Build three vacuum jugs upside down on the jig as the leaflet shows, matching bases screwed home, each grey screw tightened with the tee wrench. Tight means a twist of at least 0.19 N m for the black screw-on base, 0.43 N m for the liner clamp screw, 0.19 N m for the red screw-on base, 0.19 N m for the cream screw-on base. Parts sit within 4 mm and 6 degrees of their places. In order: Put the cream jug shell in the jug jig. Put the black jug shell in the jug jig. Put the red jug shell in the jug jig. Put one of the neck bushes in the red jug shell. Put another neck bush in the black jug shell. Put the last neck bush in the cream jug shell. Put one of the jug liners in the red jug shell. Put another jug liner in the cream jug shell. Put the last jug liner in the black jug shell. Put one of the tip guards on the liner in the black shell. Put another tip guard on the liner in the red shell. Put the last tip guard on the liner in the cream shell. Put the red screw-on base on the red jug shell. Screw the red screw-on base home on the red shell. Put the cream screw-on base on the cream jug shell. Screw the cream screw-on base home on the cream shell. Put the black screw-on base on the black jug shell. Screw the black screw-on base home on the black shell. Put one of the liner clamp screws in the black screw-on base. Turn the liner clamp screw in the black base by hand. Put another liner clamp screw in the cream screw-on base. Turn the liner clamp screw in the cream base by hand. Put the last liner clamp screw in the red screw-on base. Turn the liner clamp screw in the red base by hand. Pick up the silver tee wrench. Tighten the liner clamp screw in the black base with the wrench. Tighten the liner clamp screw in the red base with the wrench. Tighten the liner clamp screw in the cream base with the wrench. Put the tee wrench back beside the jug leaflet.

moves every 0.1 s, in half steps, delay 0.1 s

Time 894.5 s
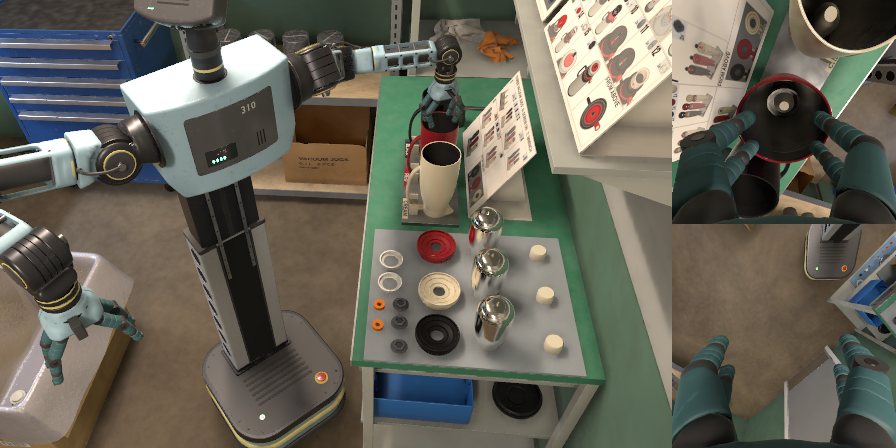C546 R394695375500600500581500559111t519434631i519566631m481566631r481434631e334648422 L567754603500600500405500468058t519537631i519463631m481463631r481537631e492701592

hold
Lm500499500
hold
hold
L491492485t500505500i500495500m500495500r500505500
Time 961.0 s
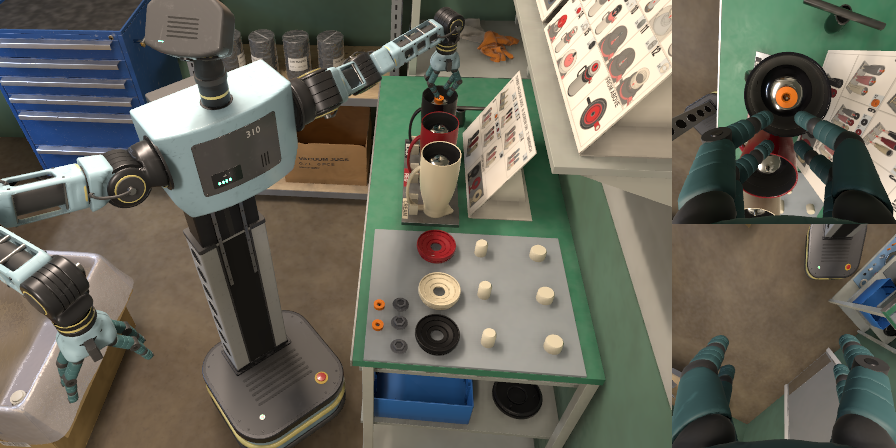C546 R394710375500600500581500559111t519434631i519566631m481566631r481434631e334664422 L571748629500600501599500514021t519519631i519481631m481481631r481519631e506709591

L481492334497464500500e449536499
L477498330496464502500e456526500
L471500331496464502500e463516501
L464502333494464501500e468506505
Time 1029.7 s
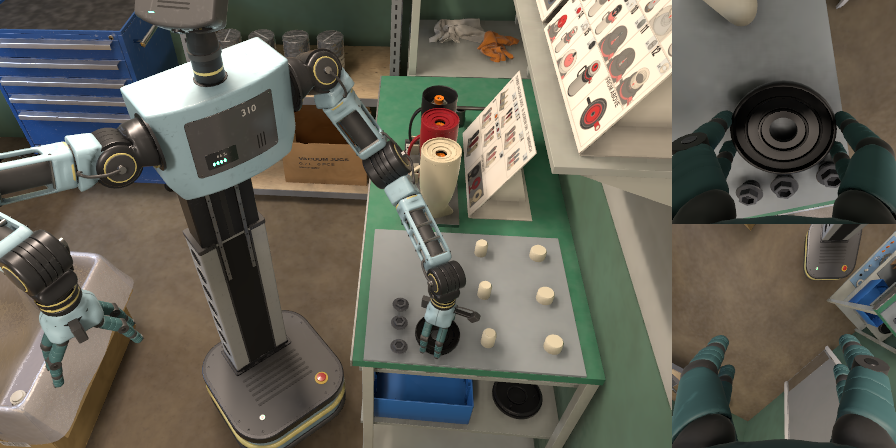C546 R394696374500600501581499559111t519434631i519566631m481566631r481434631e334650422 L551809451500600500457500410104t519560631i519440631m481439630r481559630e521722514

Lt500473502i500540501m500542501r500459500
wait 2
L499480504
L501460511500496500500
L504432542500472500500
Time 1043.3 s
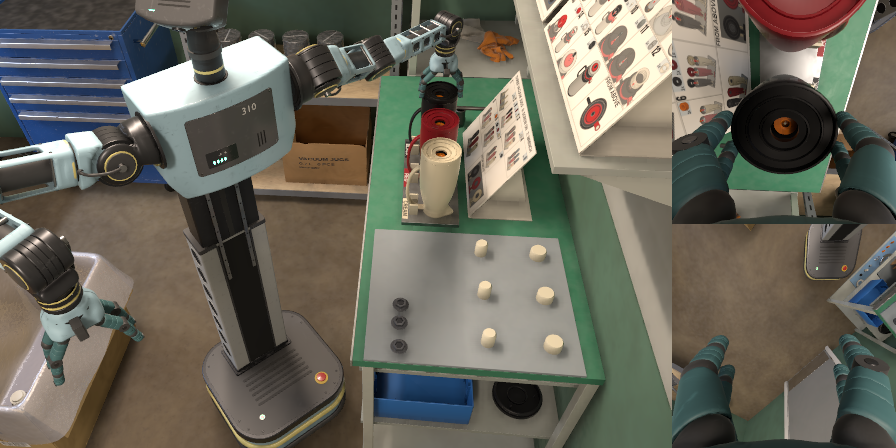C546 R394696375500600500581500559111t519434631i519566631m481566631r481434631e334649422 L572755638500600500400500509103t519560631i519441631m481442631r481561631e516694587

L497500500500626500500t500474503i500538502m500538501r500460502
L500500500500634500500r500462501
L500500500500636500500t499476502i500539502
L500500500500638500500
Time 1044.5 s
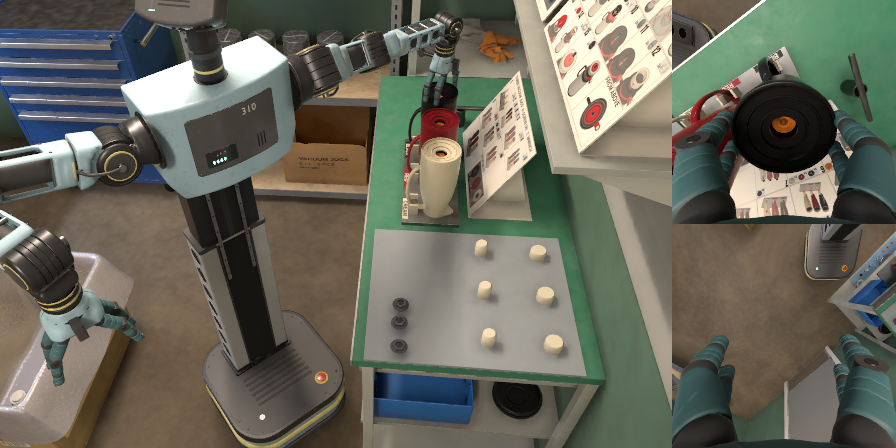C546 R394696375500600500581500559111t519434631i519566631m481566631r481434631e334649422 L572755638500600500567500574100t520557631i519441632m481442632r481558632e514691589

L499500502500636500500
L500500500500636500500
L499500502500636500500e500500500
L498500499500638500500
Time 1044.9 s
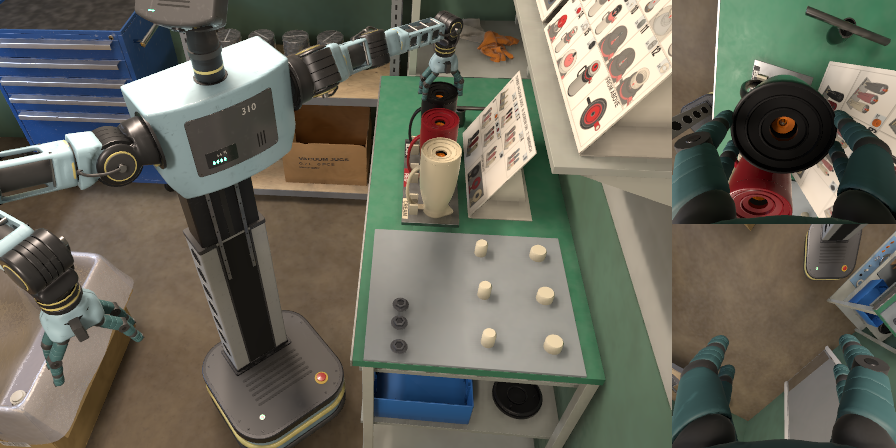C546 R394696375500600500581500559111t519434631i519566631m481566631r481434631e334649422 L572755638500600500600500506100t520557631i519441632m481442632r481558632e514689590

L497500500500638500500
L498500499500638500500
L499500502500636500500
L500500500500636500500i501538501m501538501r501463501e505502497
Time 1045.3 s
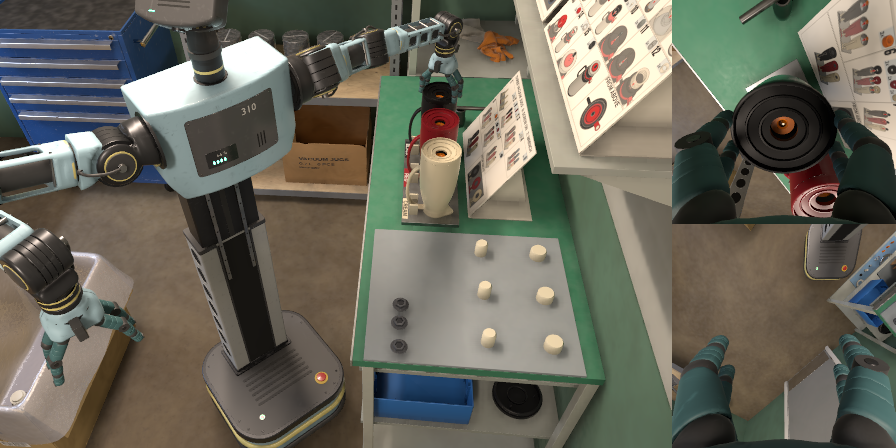C546 R394696375500600500581500559111t519434631i519566631m481566631r481434631e334649422 L572755638500600500576500435100t520557631i519441632m481443632r481558632e513689590

L499500502500636500500
L500500500500622500500
L500500500500598500500t498476502i501538501m501538501r501463501
L500500500500564500500i501539501m501538501r501463501
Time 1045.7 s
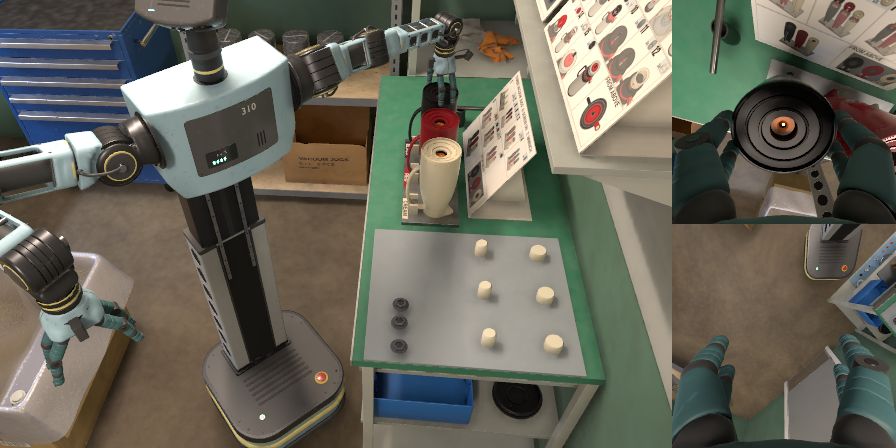C546 R394696375500600500581500559111t519434631i519566631m481566631r481434631e334649422 L572755638500600500513500401100t520557631i519441632m481443632r481558632e514689590

L500500500500534500500i501538501m501538501r501463501
Li501538501m501538501r501463501
L500500500500506500500i501538501m501538501r501463501
Li502538501m502538501r502463501
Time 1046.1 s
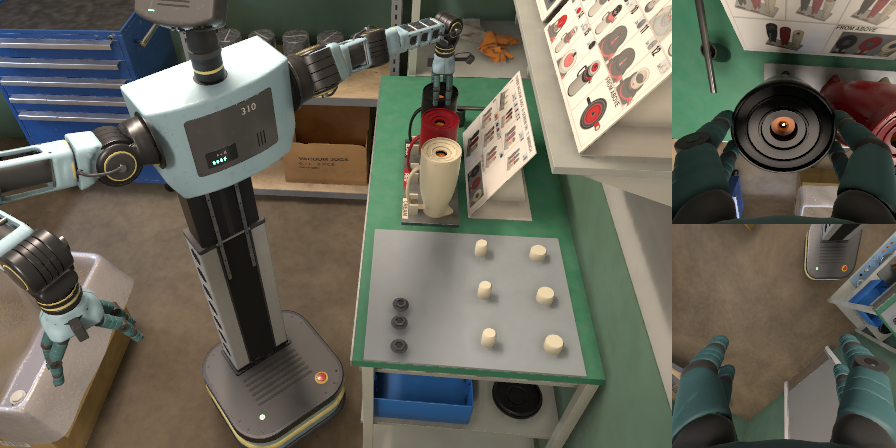C546 R394696375500600500581500559111t519434631i519566631m481566631r481434631e334649422 L572755638500600500493500400100t520557631i519441632m481443632r481558632e514689590

Li502538501m502538501r502463501
Li502538501m502538501r502463501
Lt499483502i501527503m501527502r501474503
Lt500495501i500508502m500508502r500493502
L500498500500504500500t500501500i500499500m500499500r500501500
L500494500t500503500i500497500m500497500r500503500
L500486500t500506500i500495500m500495500r500505500e494504501
L498466499t499510499i500491498m500490498r500509498e489506504
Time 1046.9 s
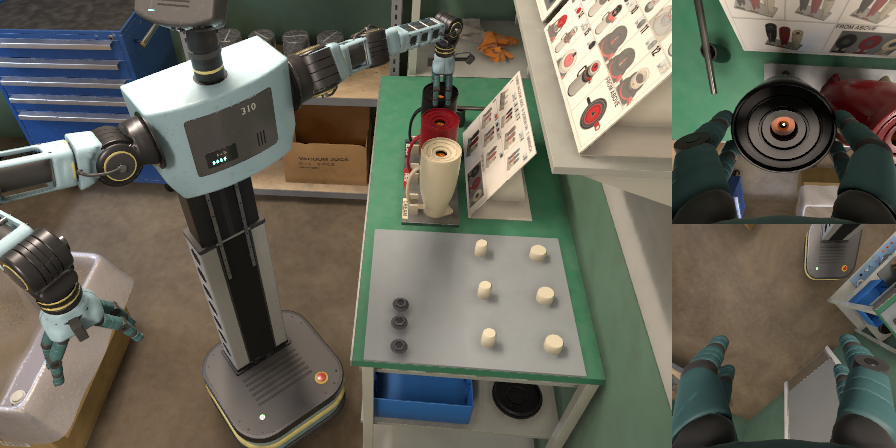C546 R394696375500600500581500559111t519434631i519566631m481566631r481434631e334649422 L572755638500600500492500400105t520560631i519438631m481440631r481561631e514689590

L497454500i500494499r500508498e488502505
L494460501t499504499i500497499m500495499r500504499e491502505
Le495500503
L497490500
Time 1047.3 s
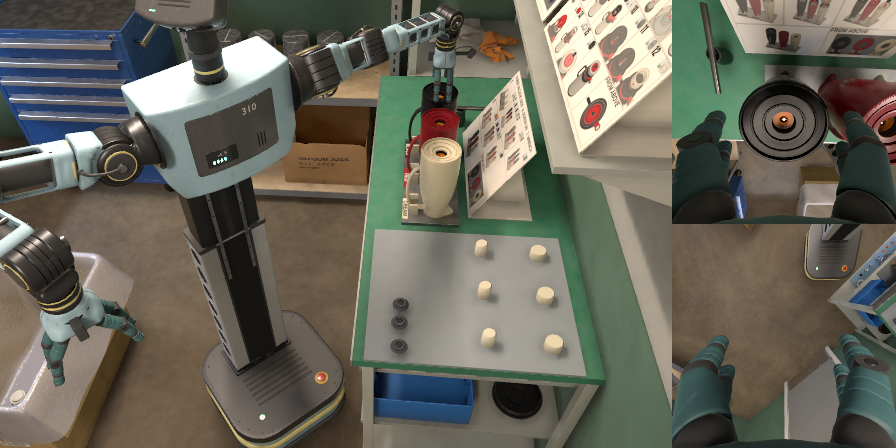C546 R394696375500600500581500559111t519434631i519566631m481566631r481434631e334649422 L572749638500600500491500400112t519569630i519431630m481431630r481569630e512689591

Lm500501500
hold
Lt500496501i500502501m500504501r500496501
L496494489500498500500t500485501i500513501m500514501r500485501
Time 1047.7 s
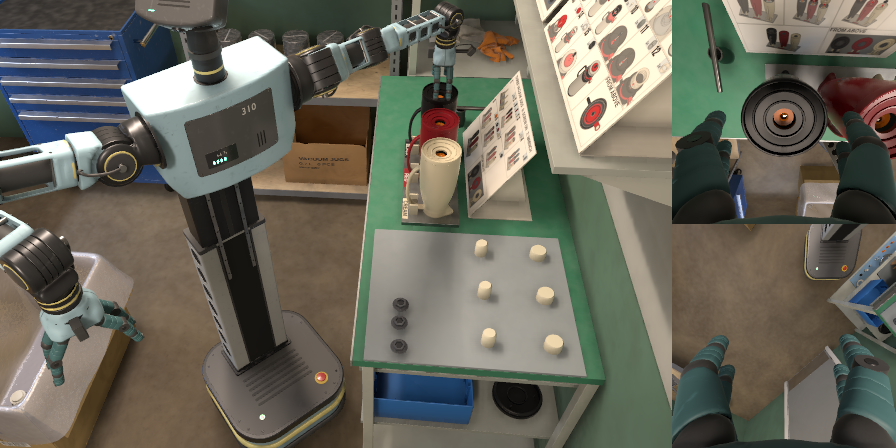C546 R394696375500600500581500559111t519434631i519566631m481566631r481434631e334649422 L572748639500600500491500400112t519569630i519432630m481432630r481569630e512689591

L493488471500494500500t500487501m500512501r500486501e468530505
L484478438500484500500t500488500i500512500m500512500r500488500e441554506
L473470400500474500500t500489500i500511500m500511500r500489500e418570502
L462470367500464500500t500489500i500511500m500511500r500489500e408572499
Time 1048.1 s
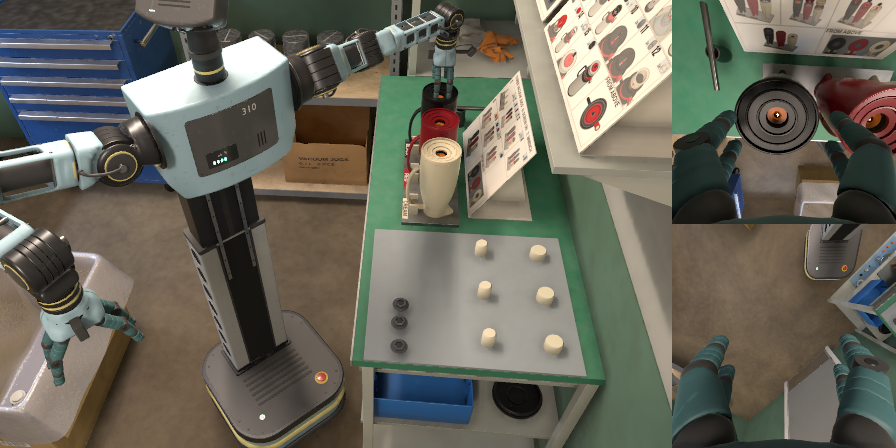C546 R394696375500600500581500559111t519434631i519566631m481566631r481434631e334649422 L571747635500600500494500400094t519554631i519444631m481444631r481555631e508693592

L455480344497460500500t500489500i500512500m500511500r500489500
L453490331497456500500t500489500i500511500m500511500r500489500
L454498327496456502500t500489500i500511500m500511500r500489500e437556476
L454502327496456502500t500489500i500511500m500511500r500489500e444538483
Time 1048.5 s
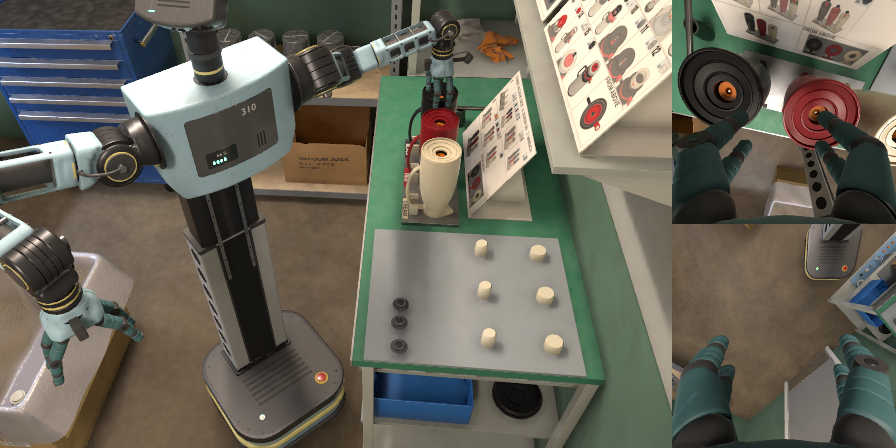C546 R393696375500600500581500559111t519434631i519566631m481566631r481434631e334649422 L565743612501600502515502401068t519541631i519457631m481457631r481543631e493705591

L455502328496456502500t500489500i500512500m500511500r500488500e454520490
L454502327496456502500t500495500i500512500m500511500r500489500e464514494
L454502327494454501500t500495500i500505500m500505500r500495500e476504498
L452504328494454501500t500499500e491502498
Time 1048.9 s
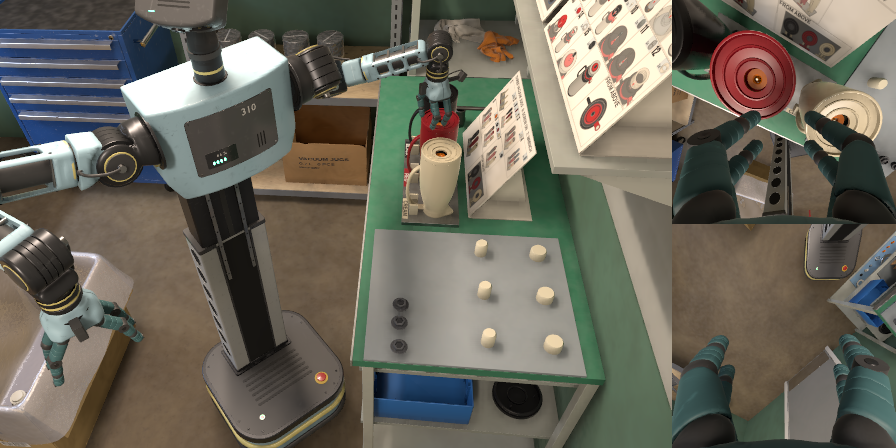C546 R394696375500600500581500559111t519434631i519566631m481566631r481434631e334649422 L558743585501600502539502408042t519528631i519470631m481469632r481530632e485710588

L452506328494454501500t500492498i500508498m500508498r500491498e507500498
L454522332495456503500t500498499i500503499m500503499r500497499e520510491
L458542338496458502500t499500500i500502500m500502500r500499500e529506493
L460568348496460502500t500503501e534514487
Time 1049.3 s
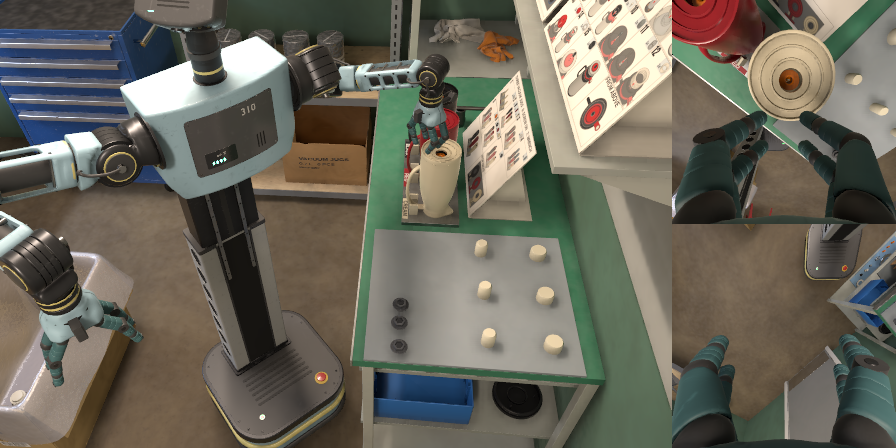C546 R393696375500600500581500559111t519434631i519566631m481566631r481434631e334649422 L551744557501600502561501420031t519523630i519476630m481475631r481523631e484710588

L461588356496462502500
L461600362496464502500e543524473
L463604363497466500500e549528465
L463606363496466499500e562524460
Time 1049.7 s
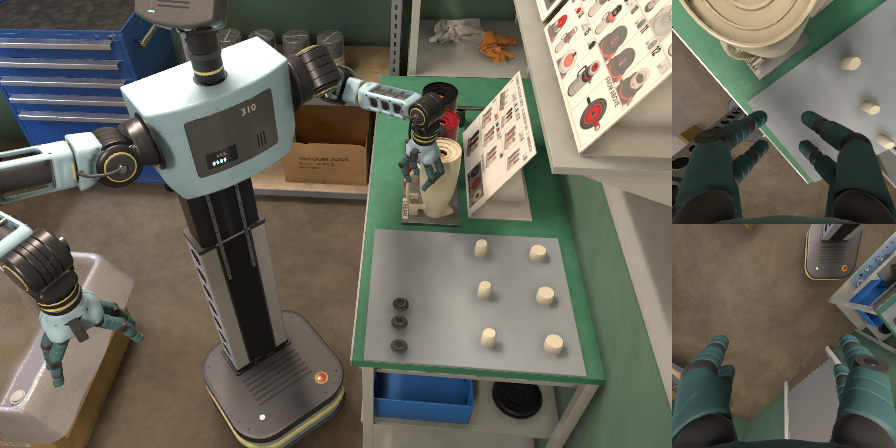C546 R394696375500600500581500559111t519434631i519566631m481566631r481434631e334649422 L545757533500600502576501435035t519526631i519475631m481475631r481525631e491713585

L463608366496464499500e560536446
L462608367497464500500
L462608367497464500500e544554415
L463606366497466500500e538552404
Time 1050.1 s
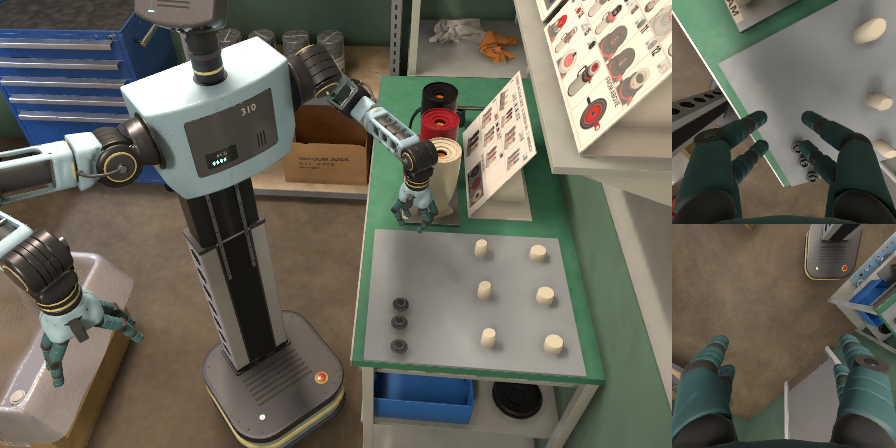C546 R394696375500600500581500559111t519434631i519566631m481566631r481434631e334649422 L539774511500600501587501451035t519526631i519475631m481475631r481525631e500719577

L463606366498466499500e536546397
L465600373497468497500e537536398
L468592385497470497500e539524405
L476574410496476499500e538512422
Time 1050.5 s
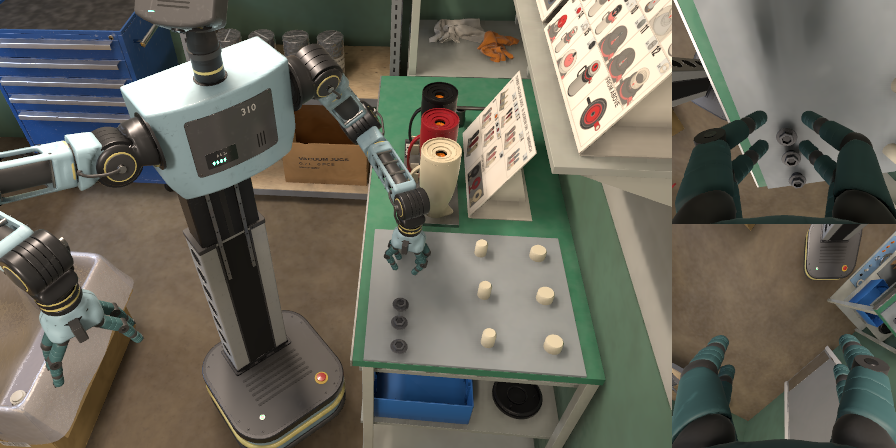C546 R394696375500600500581500559111t519434631i519566631m481566631r481434631e334649422 L533791490499600501595501469035t519526631i519475631m481475631r481525631e507727560

L483554436497482500500e527506442
L491534464497488500500
L496518483
hold
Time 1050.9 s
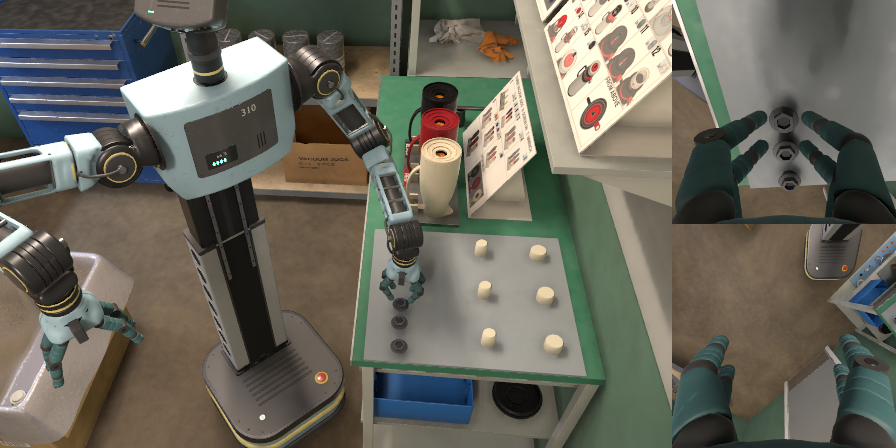C546 R394696374500600500581500559111t519434631i519566631m481566631r481434631e334650422 L530801477500600501598500480035t519526631i519475631m481475631r481525631e511729549

hold
hold
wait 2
L502500504
hold
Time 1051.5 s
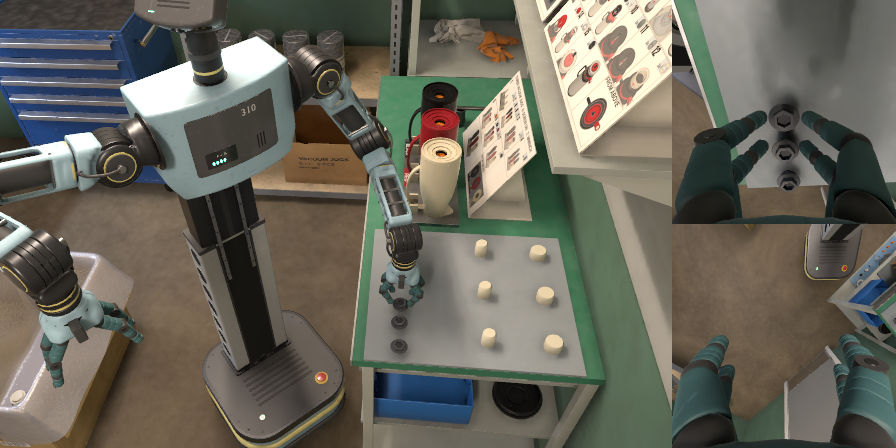C546 R394696374500600501581499559111t519434631i519566631m481566631r481434631e334650422 L530802476500600500598500481035t519526631i519475631m481475631r481525631e511729548

L501500506
hold
hold
hold
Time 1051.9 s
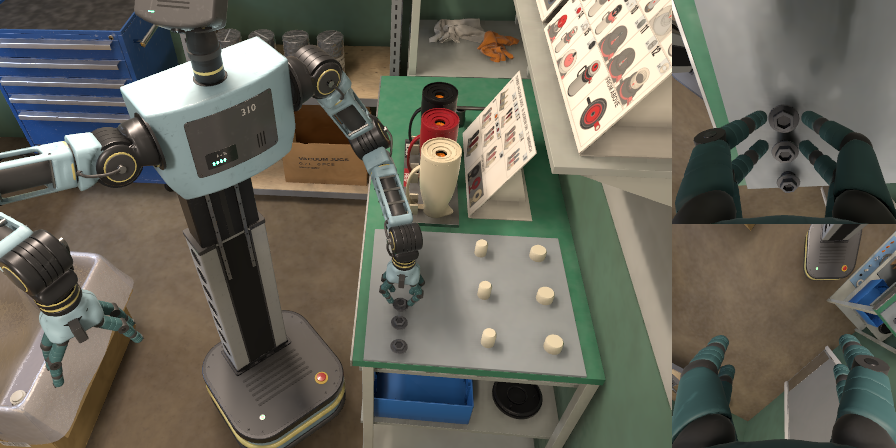C546 R393696375500600500581499559111t519434631i519566631m481566631r481434631e334650422 L530802476500600500598500481035t519526631i519475631m481475631r481525631e511729548

L499508502500498500500
L499518502500496500500e508498494
L500532500500494500500e513496490
L502538501
L502536501
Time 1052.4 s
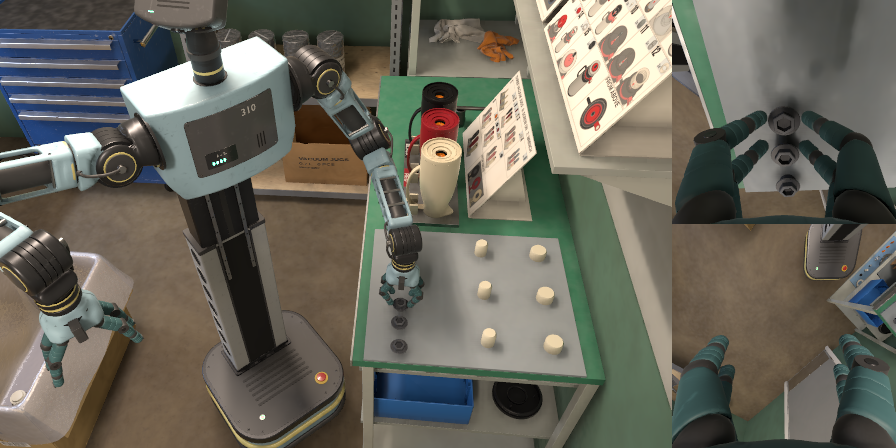C546 R393696375500600501581499559111t519434631i519566631m481566631r481434631e334650422 L530805476500600500599500483035t519526631i519475631m481475631r481525631e512729548

L500528503t500495500i500505500m500505500r500495500
L500516503
L500508503500502500500t500494500i500505500m500505500r500495500
Lt500494500i500505500m500505500r500495500
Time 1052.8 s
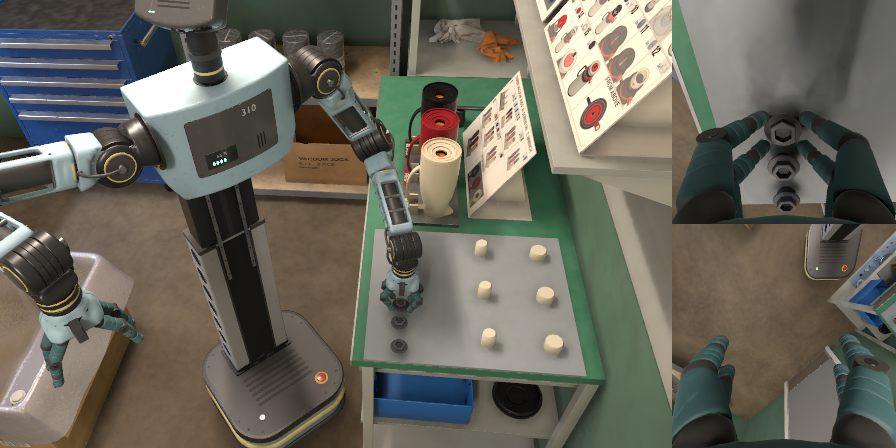C546 R394696374500600500581499559111t519434631i519566631m481566631r481434631e334650422 L530810476500600500599500484028t519522631i519478631m481478631r481522631e512729546

L499500502500504500500t500497500i500502500m500501500r500495500
Lt500497499i500504499m500504499r500496499
L500500503498504499500t500494497i500511496m500511496r500490496
Lt500490496i500517494m500517494r500485494
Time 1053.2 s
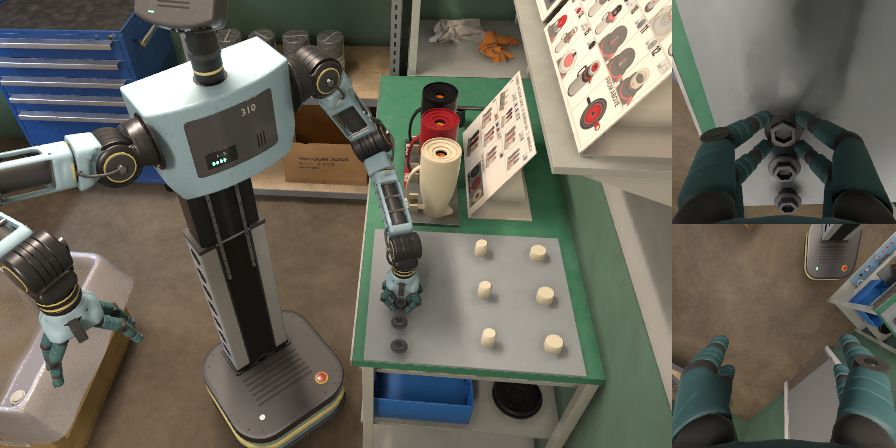C546 R393696375500600501581499559111t519434631i519566631m481566631r481434631e334650422 L530810476500600500598500483023t519519632i519480631m481479631r481519632e512729546

L500502503t500496498i500509497m500509497r500492497
Lt500497500m500505499r500495499
Lt500496499i500507498m500506498r500493498
Li500508498m500508498r500492498
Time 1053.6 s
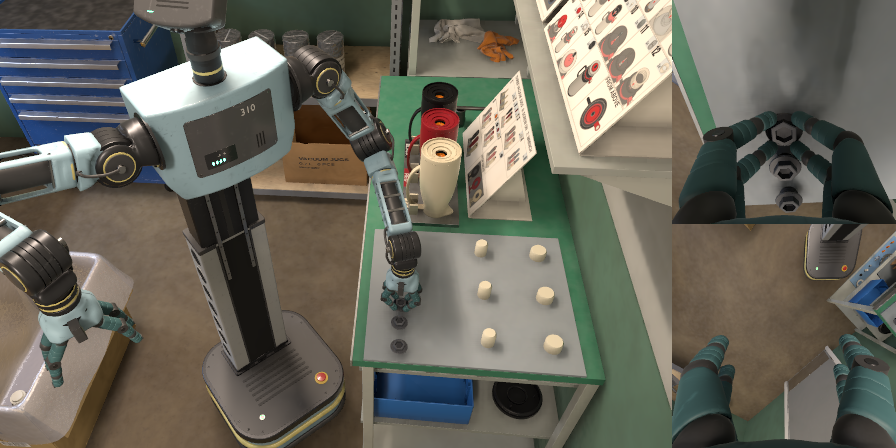C546 R393696375500600501581499559111t519434631i519566631m481566631r481434631e334650422 L530810476500600500598500481014t519515630i519485630m481485630r481515630e513729546

Lt500495498i500509497m500509497r500491497
L500494503t499494498i500511496m500510496r500490496
L502476504t499493498i500512496m500512496r500488496
L507450524500488500500
L514424558500464500500t500496498i500508497m500508497r500492497
L523406594502440501500t500495498i500509496m500509496r500490496
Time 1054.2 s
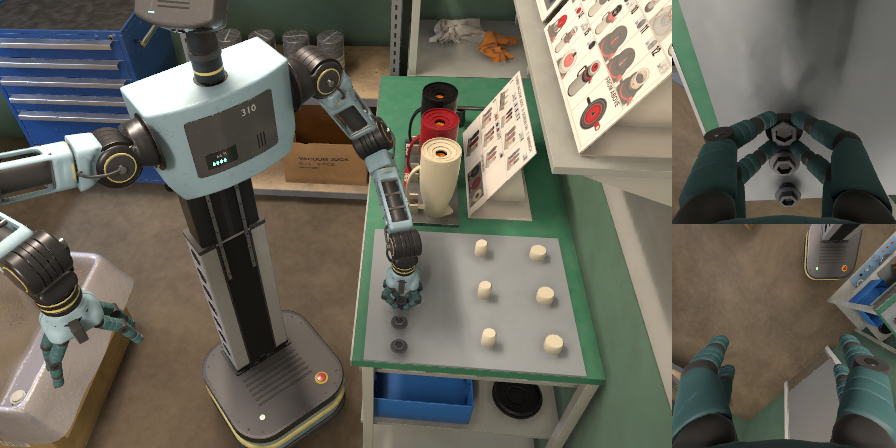C546 R394696374500600501581499559111t519434631i519566631m481566631r481434631e334650422 L530807477500600500598500483013t519515630i519485630m481485630r481515630e513728548

L527396618502426501500t499494498i500511496m500511496r500489496
L531392629502420501500t499492497i500513495m500512495r500487495e486440618
L532392630502418501500e473436615
L535390630502416501500e457440605
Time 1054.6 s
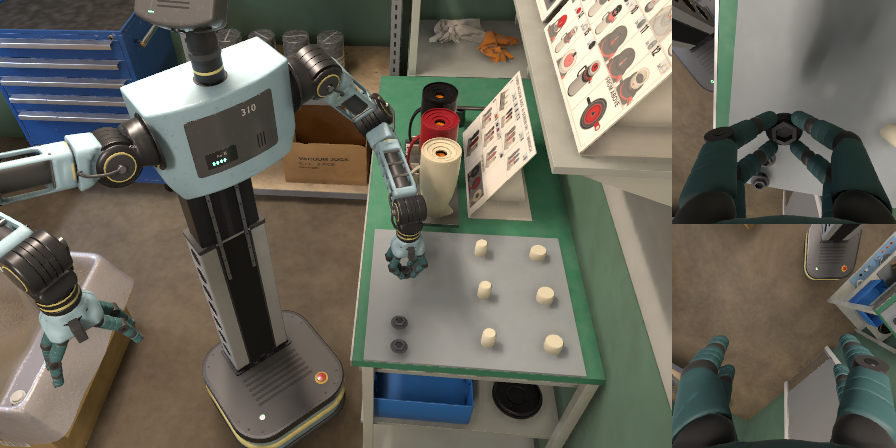C546 R393696375500600501581499559111t519434631i519566631m481566631r481434631e334650422 L534791493500600499598500519013t519515630i519485630m481486630r481515630e513720565

L534390632503416500500e441446594
L534390632503416500500
L533390633503414500500
L533390636503414500500
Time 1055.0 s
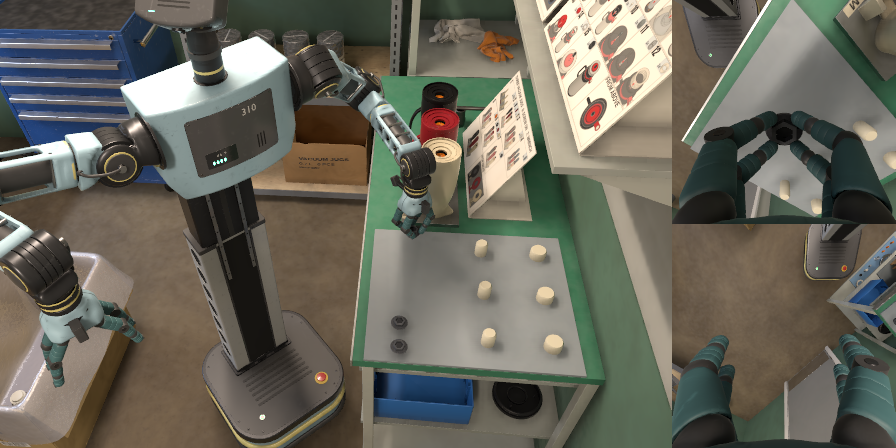C546 R394696375500600501581499559111t519434631i519566631m481566631r481434631e334649422 L540774513500600499580501561013t519515630i519485630m481485630r481515630e504712582

L533390636504414501500
L533390636504416501500
L533392636504416501500
L533402639504412501500
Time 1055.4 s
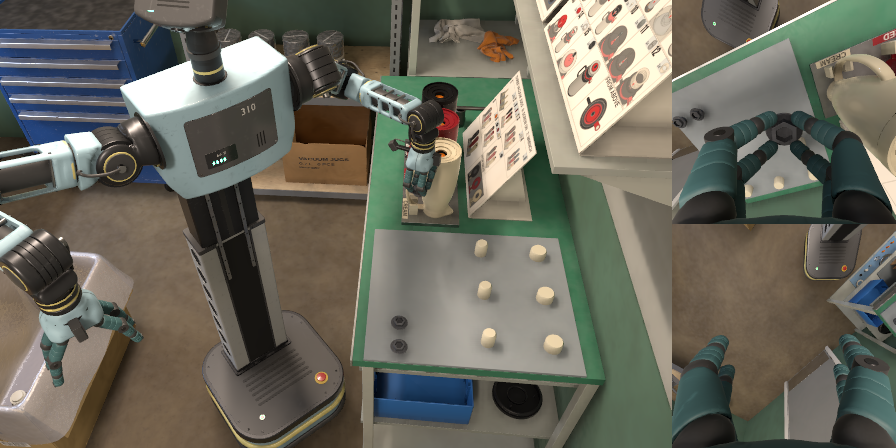C546 R393696375500600501581499559111t519434631i519566631m481566631r481434631e334649422 L545756534500600499543501590013t519515630i519485630m481485630r481515630e491709588

L534420647503406500500
L536444657502400501500e479484513
L538468664502394501500e484480516
L540484671502392501500
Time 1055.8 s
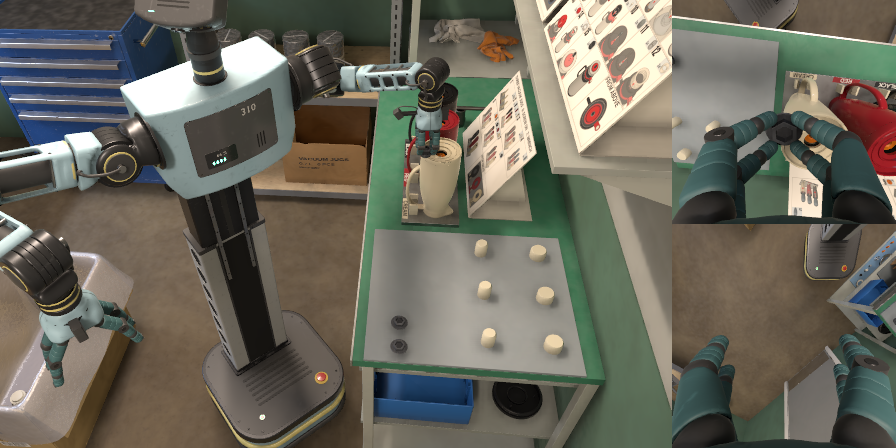C546 R393696375500600501581499559111t519434631i519566631m481566631r481434631e334649422 L551742557500600499494501600013t519515630i519485630m481485630r481515630e485709589

L542492672503390500500
L542498672503390500500
L540500671503388500500
L540500671503388500500
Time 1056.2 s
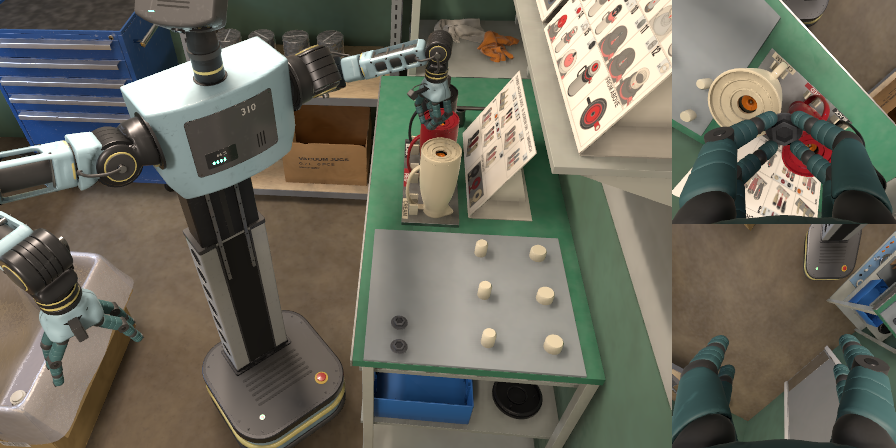C546 R393696375500600500581499559111t519434631i519566631m481566631r481434631e334650422 L558740584500600499439501579013t519515630i519485630m481485630r481515630e485707590

L539500670503388500500
L539500670504390501500e571470502
L540500668504392501500e585458500
L536514654504400501500
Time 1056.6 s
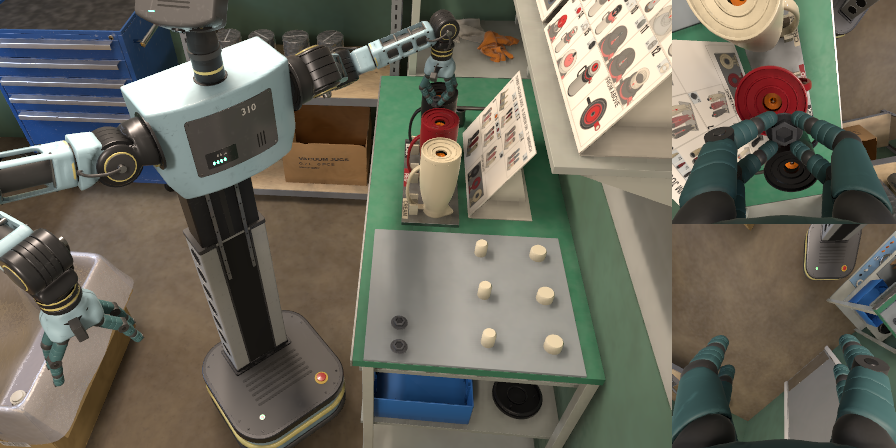C546 R394696375500600500581499559111t519434631i519566631m481566631r481434631e334650422 L565740611499600498404500530013t519515630i519485630m481486630r481515630e494704591

L533536633504412498500
L522548602506432499500
L514544571506452499500
L506532544506470499500
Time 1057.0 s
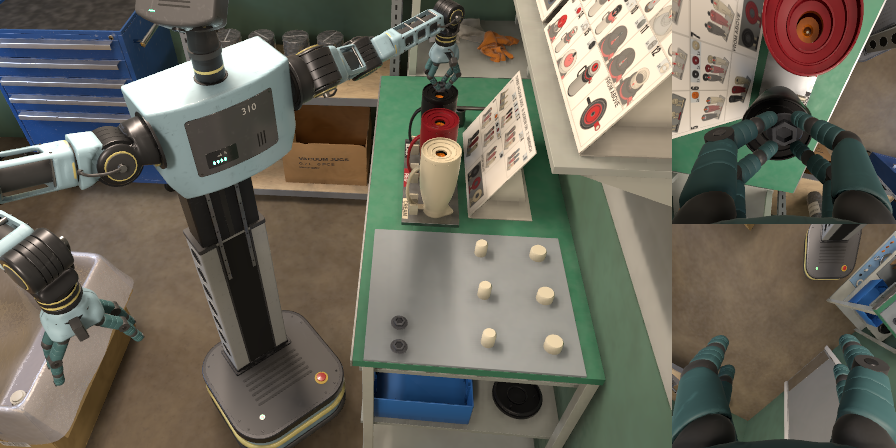C546 R394696375500600500581499559111t519434631i519566631m481566631r481434631e334650422 L571744633499600498402499480013t519515630i519485630m481486630r481515630e509695590

hold
hold
Lt499494498i500510496m500510496r500489496
Lt499496499i500507497m500507497r500492497
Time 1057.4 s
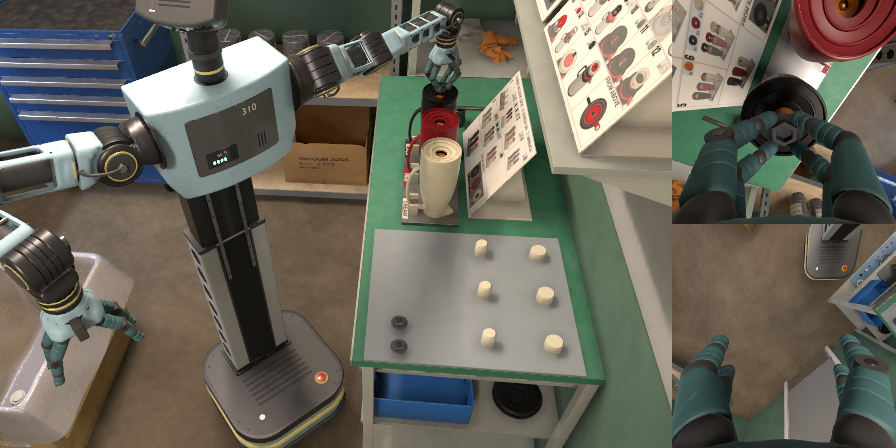C546 R394696375500600500581500559111t519434631i519566631m481566631r481434631e334649422 L572748639499600499406499467013t519515630i519485630m481486630r481515630e514691589

L499500502501500498500
hold
hold
L501508498
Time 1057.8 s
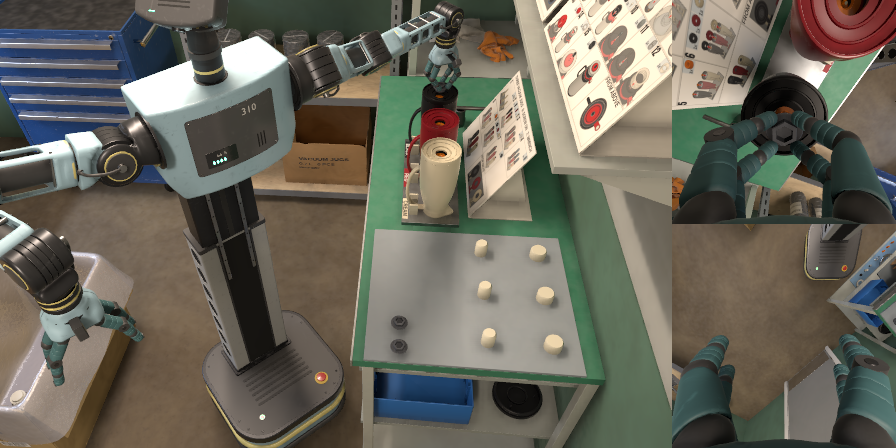C546 R394696375500600500581500559111t519434631i519566631m481566631r481434631e334649422 L572748639500600500406500467013t519515630i519485630m481485630r481515630e514692589

L501518498
L501524498
L498524499
L498518499500504500500
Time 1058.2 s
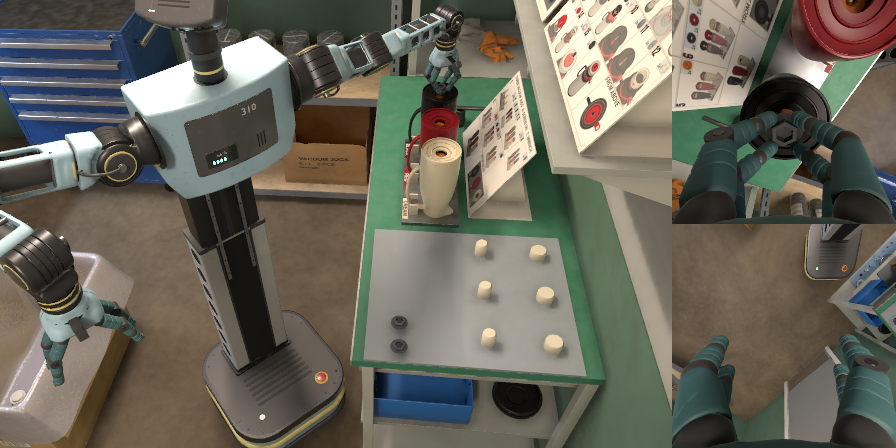C546 R394696375500600500581500559111t519434631i519566631m481566631r481434631e334649422 L572751639500600500406500467013t519515630i519485630m481485630r481515630e515692588

L498510499500514500500
L497508500500552500500
L500508500499594502500t499494498i500510497m500509497r500489496
L502506501499626502500t499493497i500511496m500511496r500487495
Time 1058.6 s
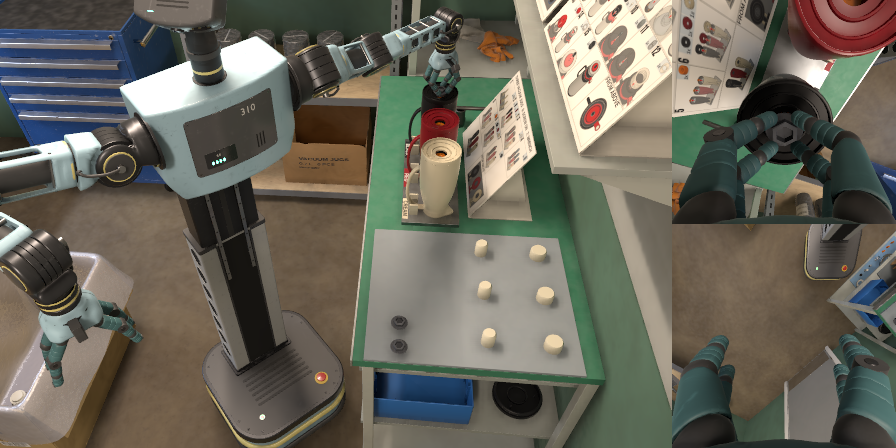C546 R393696375500600500581499559111t519434631i519566631m481566631r481434631e334649422 L572752639500600501403500475013t519515630i519486629m481486629r481515630e515692588

L502504501500640500500i500513495m500512495
L500504500500646500500e497500503
L500504500500648500500
L500504500500648500500
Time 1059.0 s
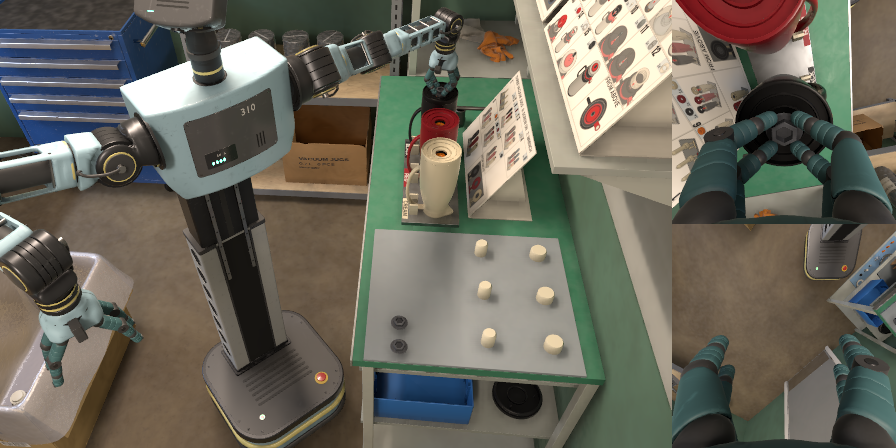C546 R393696375500600500581499559111t519434631i519566631m481566631r481434631e334649422 L572753638500600501411500546013t519514630i519485630m481485630r481515630e514691589

L500504500500648500500
L500504500500648500500
L499504502499648502500
L500504500500646500500e502498501
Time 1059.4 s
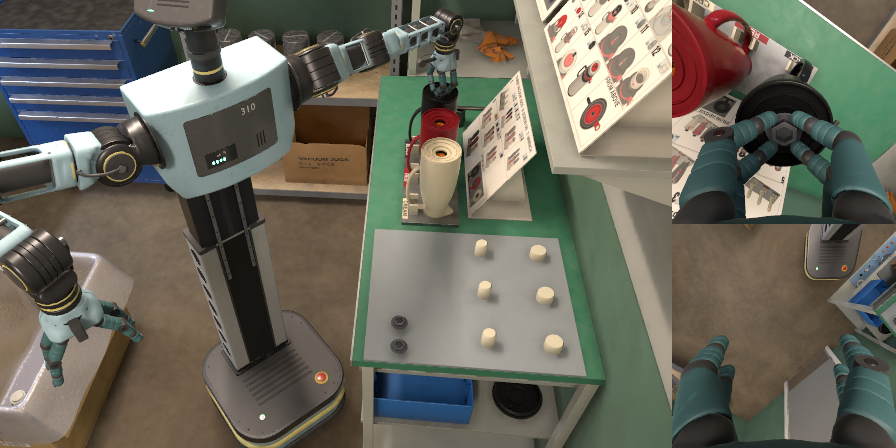C546 R393696375500600500581499559111t519434631i519566631m481566631r481434631e334649422 L572753638500600500473500596013t519514630i519485630m481485630r481515630e514690590

L500504500500646500500
L500504500500648500500
L499504502500648500500
L499504502500648500500
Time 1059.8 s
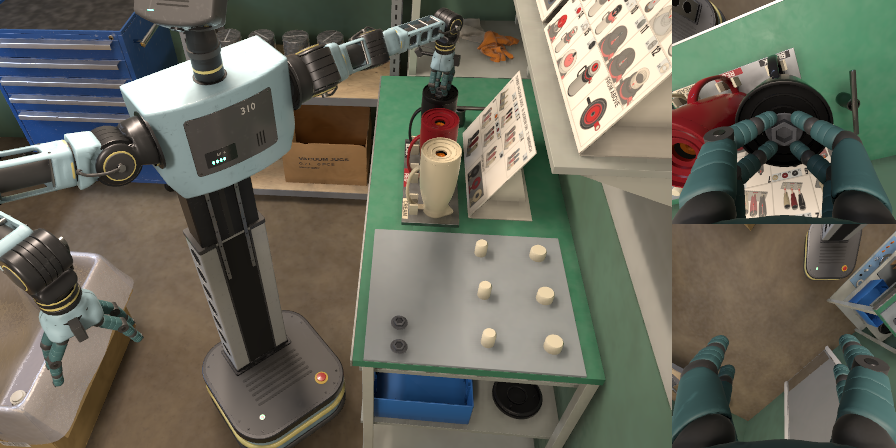C546 R393696375500600500581499559111t519434631i519566631m481566631r481434631e334649422 L572753638500600500551500586013t519514630i519485630m481485630r481515630e514689590

L499504502500648500500e500506500
L499504502500648500500
L499504502500648500500
L499504502500648500500
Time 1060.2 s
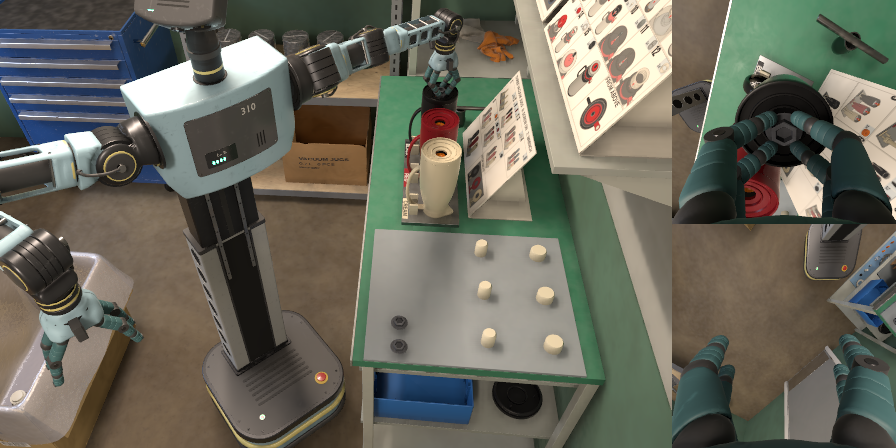C546 R393696375500600500581499559111t519434631i519566631m481566631r481434631e334649422 L572753638500600500598500521013t519514630i519485630m481485630r481515630e513689590

L499504502500648500500e501500498
L499504502500648500500
L499504502500648500500e503506497
L499504502500646500500
